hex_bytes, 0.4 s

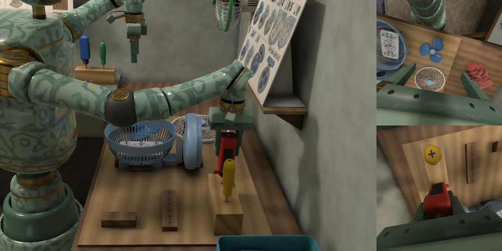R 125 515 935, -2 100 0, -100 -2 -9, 42. L -183 391 1421, 0 100 0, -6 0 100, 110. Base. Camera 700, 2 43 90, 100 -4 0

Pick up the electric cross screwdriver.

80880F5FE800800800B64800800800800800800000800800800
